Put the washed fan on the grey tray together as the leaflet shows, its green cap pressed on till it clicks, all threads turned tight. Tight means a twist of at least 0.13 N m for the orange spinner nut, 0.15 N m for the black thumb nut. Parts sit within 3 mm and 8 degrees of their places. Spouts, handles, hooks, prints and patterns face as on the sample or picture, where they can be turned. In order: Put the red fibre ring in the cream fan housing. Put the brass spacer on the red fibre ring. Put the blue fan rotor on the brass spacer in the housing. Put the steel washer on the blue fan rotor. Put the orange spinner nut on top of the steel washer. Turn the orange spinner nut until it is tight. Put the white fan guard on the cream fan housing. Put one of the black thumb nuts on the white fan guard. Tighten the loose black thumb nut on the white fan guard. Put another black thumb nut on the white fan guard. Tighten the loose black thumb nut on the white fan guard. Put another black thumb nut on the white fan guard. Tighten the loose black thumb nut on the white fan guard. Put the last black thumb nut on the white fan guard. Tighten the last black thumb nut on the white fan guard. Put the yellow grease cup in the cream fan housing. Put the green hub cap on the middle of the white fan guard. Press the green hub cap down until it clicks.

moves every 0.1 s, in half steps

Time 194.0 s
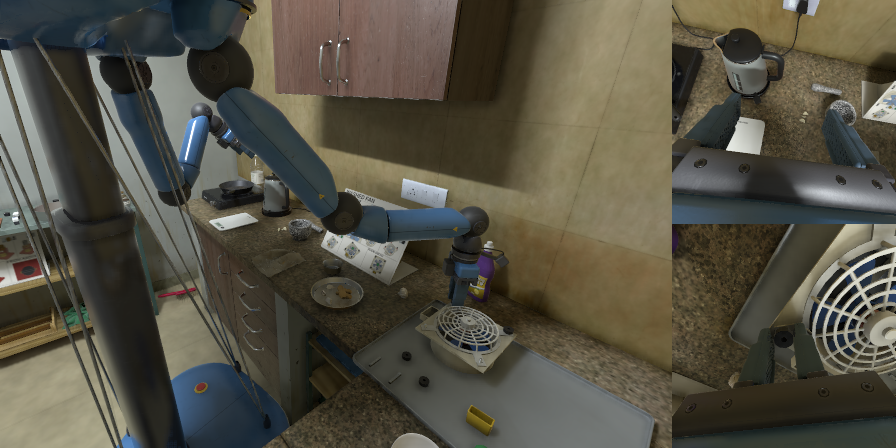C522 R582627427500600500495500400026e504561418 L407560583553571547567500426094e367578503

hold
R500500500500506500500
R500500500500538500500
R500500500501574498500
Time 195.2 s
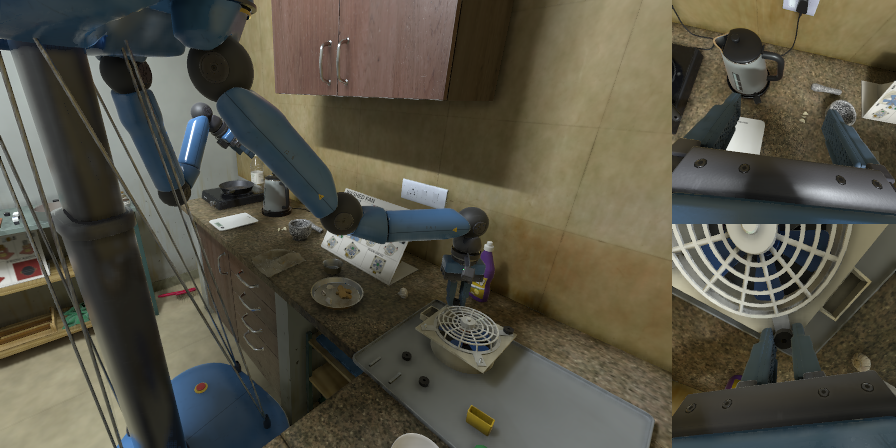C522 R583627427500600500400500509021e503561418 L407560583553571547567500426094e367578503

R500500500500610500500
R500500500500608500500
R500500500500608500500
R500500500500610500500
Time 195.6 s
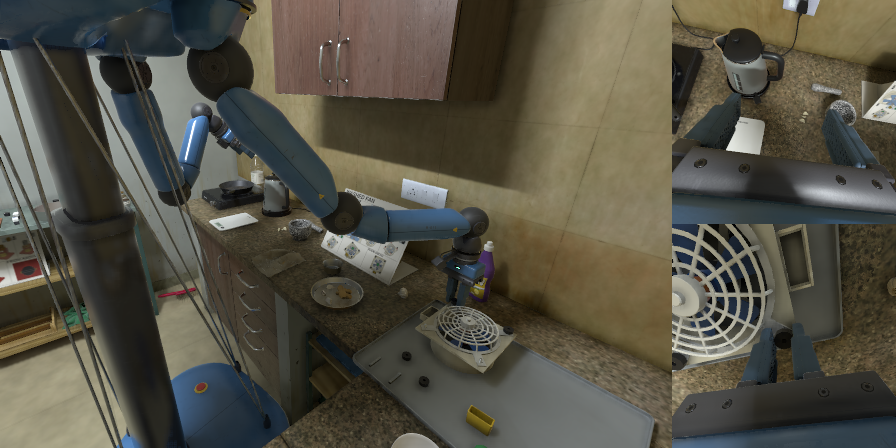C522 R582627427500600500439500580021e503561418 L407560583553571547567500426094e367578503

R500500500500610500500
R500500500500610500500
R500500500500610500500
R501500498500608500500
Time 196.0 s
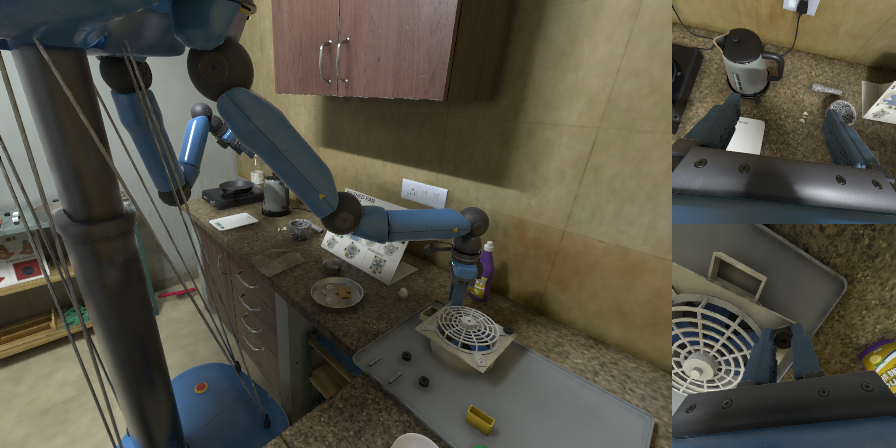C522 R582627427500600500528500596021e504561418 L407560583553571547567500426094e367578503

R501500498500608500500
R501500498498610499500
R500500500498610499500
R500500500500608500500
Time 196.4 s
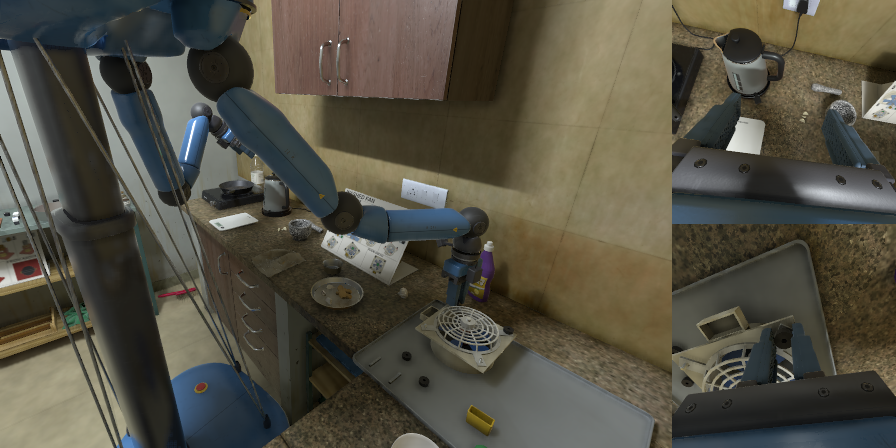C522 R582627427500600500590500544021e504561418 L407560584553571547567500426094e367578503

R500500500501610498500
R501500498500610500500
R501500498500608500500
R501500498500608500500
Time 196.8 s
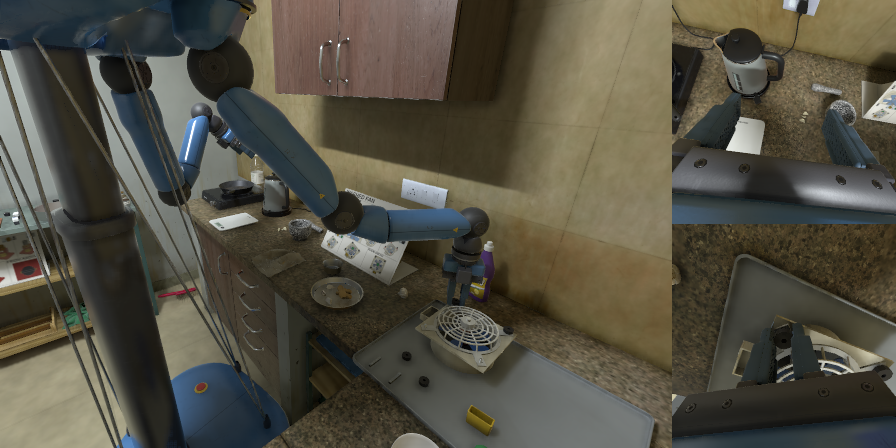C522 R583627427500600500596500474021e504561418 L407560583553571547567500426094e367578503

R500500500500602500500
R500500500500588500500
R498500499500552500500
R498500499500518500500
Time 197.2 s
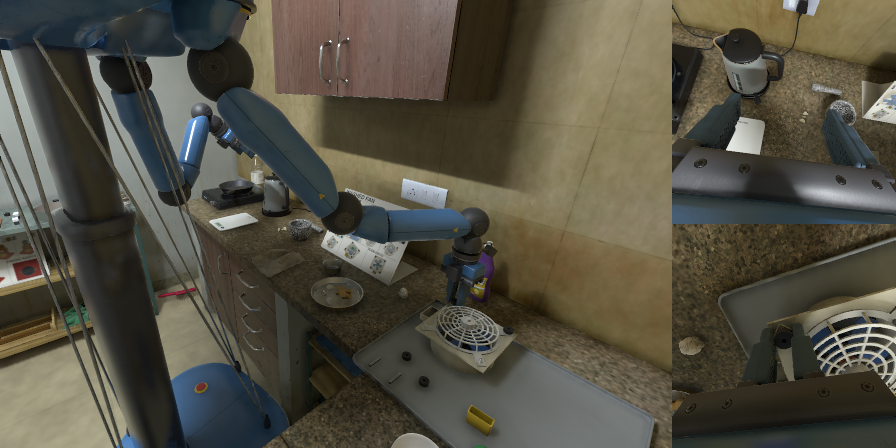C522 R583627427500600500556500417021e504561418 L407560583553571547567500426094e367578503

hold
hold
R500500500500500500510
R500500500500500500504
hold
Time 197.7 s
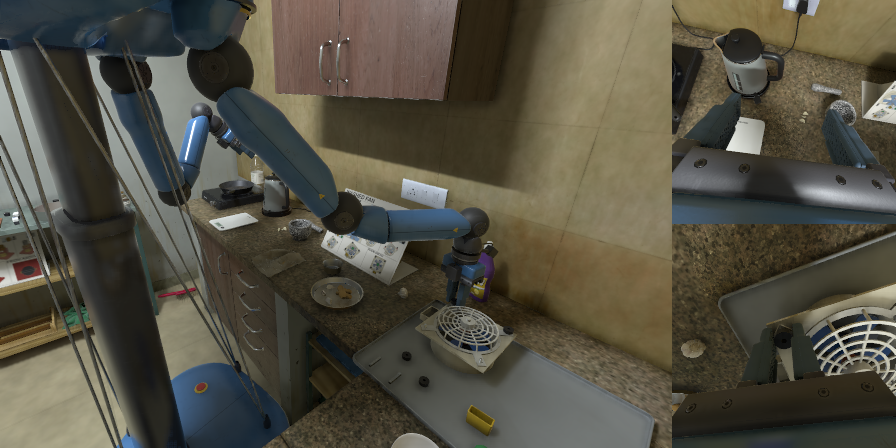C522 R583627427500600500554500416023e504561418 L407560583553571547567500426094e367578503

hold
R500496500
R498482499
R498472499500492500500
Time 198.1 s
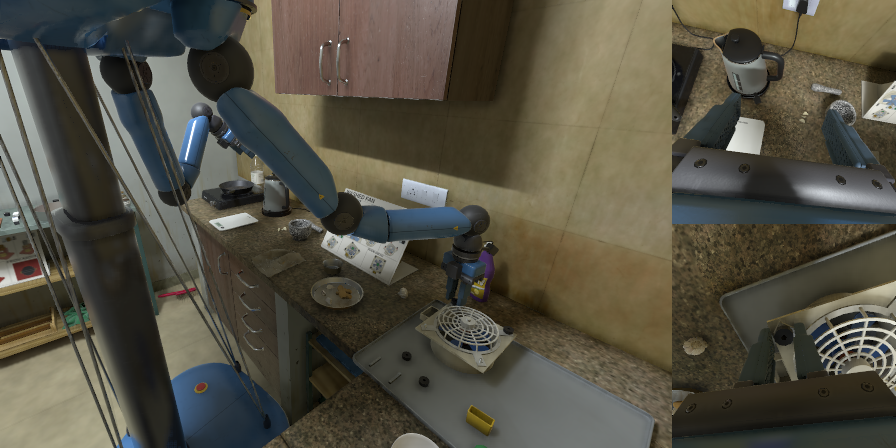C522 R583625427500600500555500416025e503561418 L408560583553571547567500426094e367578503

R500480500500462500500
R500492500500428500500
R500498500500404500500
R500500500500394500500
